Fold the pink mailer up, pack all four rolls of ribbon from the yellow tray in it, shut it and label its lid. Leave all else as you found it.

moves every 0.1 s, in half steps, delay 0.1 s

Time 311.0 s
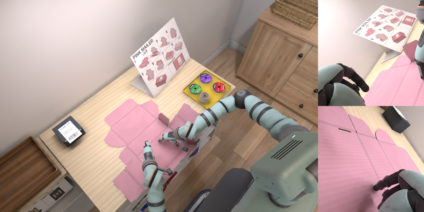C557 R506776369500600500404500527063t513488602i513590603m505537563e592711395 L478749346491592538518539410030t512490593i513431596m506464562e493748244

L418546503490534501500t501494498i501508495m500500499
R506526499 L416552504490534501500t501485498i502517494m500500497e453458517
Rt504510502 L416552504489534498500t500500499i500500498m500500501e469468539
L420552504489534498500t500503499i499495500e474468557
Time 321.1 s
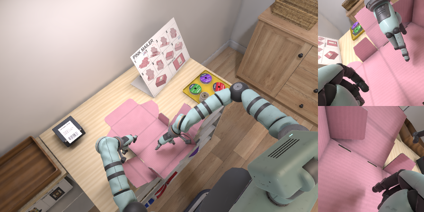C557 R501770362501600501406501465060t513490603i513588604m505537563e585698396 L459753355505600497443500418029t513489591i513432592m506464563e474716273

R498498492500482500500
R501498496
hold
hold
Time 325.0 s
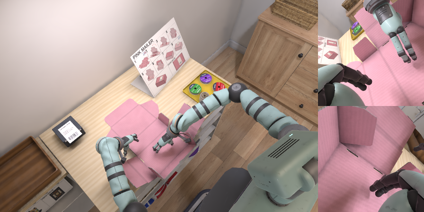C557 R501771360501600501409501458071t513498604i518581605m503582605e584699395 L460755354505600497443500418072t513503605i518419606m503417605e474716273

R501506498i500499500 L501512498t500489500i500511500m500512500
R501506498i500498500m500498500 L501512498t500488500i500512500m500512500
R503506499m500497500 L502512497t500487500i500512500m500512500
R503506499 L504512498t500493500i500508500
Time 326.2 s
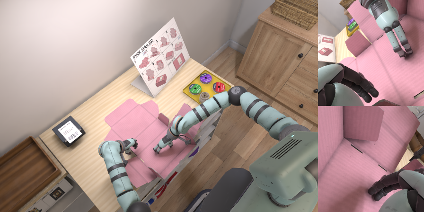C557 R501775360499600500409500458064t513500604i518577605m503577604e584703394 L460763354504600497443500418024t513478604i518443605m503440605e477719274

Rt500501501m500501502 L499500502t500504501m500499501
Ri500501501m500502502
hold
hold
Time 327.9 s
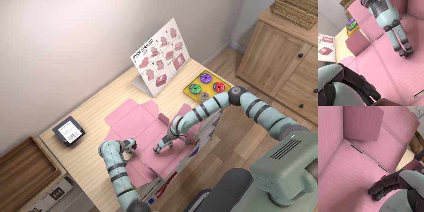C557 R500775360499600500409499458064t513500604i518577605m503576604e584703394 L460763354504600497443500418010t513472605i518449606m503450606e477719275

Lt500495499i500507499m500506499
Ri500500501m500501501 Lt500495500i500506500m500506500
Rt500502501 Lt500498500i500505500m500505500
Lt500496499i500502499m500501499
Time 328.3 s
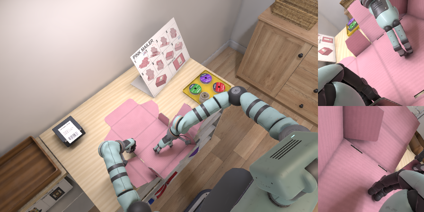C557 R501775360499600500409499458064t513500604i518577606m503577605e584703394 L460763354504600497443500418002t513470605i518456606m503455606e477719275

Lt501489495i499505496m500502497
Ri500500499 Lt502484493i499507495m500504497
Rt500505500i500498499m500499500
Rt500510500i500495500m500498500 Li499509497m501507497
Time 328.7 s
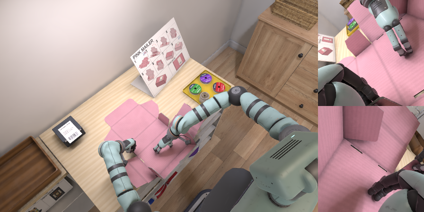C557 R500775360500600500409500458063t513500605i518577605m503576604e584703394 L460763354505600497443500418000t513467604i517457604m503454605e477719275

Rt500509501i500496501
Rt500507501i500497501m500499501 L504496498502500501500
Rt500505501i500498501m500500501 L512492493502500504500
Rt500504500 L521490487506502509500
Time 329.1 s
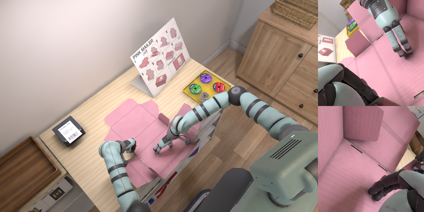C557 R500775360500600500409500458063t513501605i518577605m503577604e584702394 L461763354503600498443500418000t512467604i517457605m504455605e476721273

Rt500503500i500499500 L528492480510506514500
Rt500504500 L532494473514506519500
L533498469516506523500
Rt500503500 L533504469517508521500
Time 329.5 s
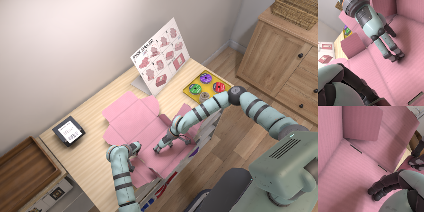C557 R500775360499600500410499457064t513500604i518576605m504576604e584703394 L467762349488599508440500420000t510467603i517457605m504455605e476728260

Rm500501501 L532510471513508516500
L529516474508506510500t506486495
Ri500500501 L526520476503506502500
Rt500502501i499500500 L522526478500508500500
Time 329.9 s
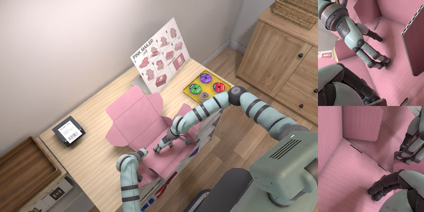C557 R501775360499600500410499457064t513500604i518577605m504576604e584703394 L472765344480597517436500423000t510467603i517457605m504456604e479733251

L518532481500508500500
L514530486
Rt500502500 L508524491498502499500
L504516498
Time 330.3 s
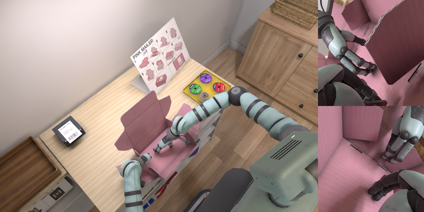C557 R500775360500600500409500457064t513500605i518576605m504576604e584703394 L475770341480596518433500426000t511467604i517457605m504456604e481736248

L500510500
hold
hold
R506496502500508500500 L500508500t506484493i500509495
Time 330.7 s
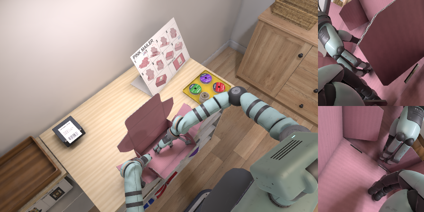C557 R501775360499600500409500457064t513500604i518577605m504577604e584703394 L475771341481596518433500426000t512467604i517457605m504456604e481736248

R509468501498514503500 L499512502t506483493i500510495
R508430498496520509500t500499500i500501500 L499512502
R513408494497526512500t500499500 L501512498
R516426491498522511500 L502512497
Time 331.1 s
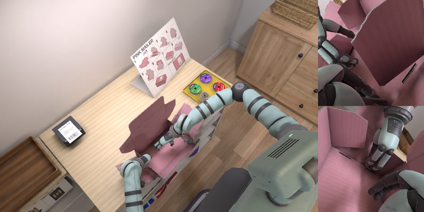C557 R502762360493600499404493472063t513501604i517577605m504577605e590698398 L475773342481597518433500426000t513467604i517457605m504456604e481737248

R507466493
L498506499
hold
R501498498500502500500
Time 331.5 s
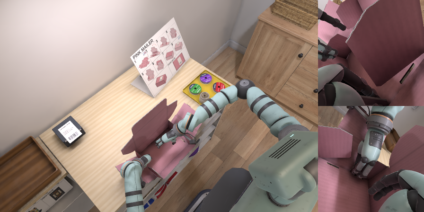C557 R503758359491600498403491476064t513501604i518578605m504577605e592697399 L475773341481597518433500426000t513467604i517457605m504456604e482737248

R503498499
R503498499500500500500
hold
L501498498500500500500
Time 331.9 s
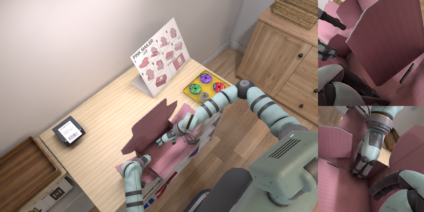C557 R503758359491600498403491477064t513501604i518578605m504577605e592697399 L475773341481597518433500426000t513467604i517457605m504456604e482737248

hold
hold
hold
hold
R507474493498508506500 L501506498
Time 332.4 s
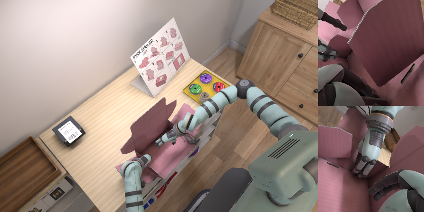C557 R503758359491600498403491477064t513501604i518578605m504577605e592697399 L475773342481596518433501426000t513467604i517457605m504456604e482737247

R513452485499518512500 L501512498
R521456473500524514500 L499514497
R525466466500528514500 L498512499
R526474462501532513500
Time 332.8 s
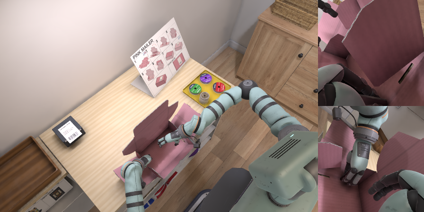C557 R507749354481598500402481494064t513501604i518578605m504577605e597701400 L476774341481596518433501426000t513467603i517457605m504456604e482737248

R525482459501532513500 L498510499
R525486456501532513500
R526486455501532513500
R527490453502532511500
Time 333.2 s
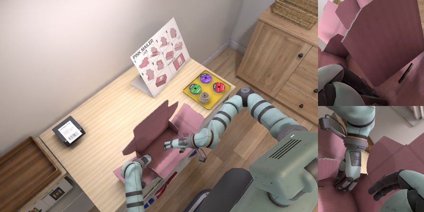C557 R512745345472596507406471518064t513501604i518578605m504577605e595713395 L476774341481596518433501426000t513467603i517457605m504456604e482737248

R523496455502532511500e470564456
R512518457502528511500e474568446
R500546461503522509500e480568443
R482566476502512504500e485542461
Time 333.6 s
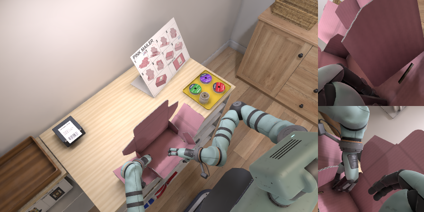C557 R515750336466593514415463537064t513501604i518578605m504577605e590727384 L476774341481596518433501426000t513467603i517457605m504456604e482737248

R468570493502504501500e485514483
R462540513e486488500
R464506529e488474514
R469490532e491470518
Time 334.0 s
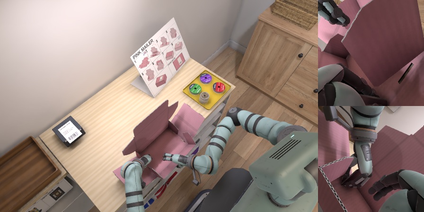C557 R507759338466593516416462538064t513500604i518578605m504577605e586727383 L475774341481596519433501426000t513467603i517457605m504456604e482737248

R471488529
R477486523t500501500
R483488518 L498510499499500502500
R491492511t500502500 L499512497508500513500
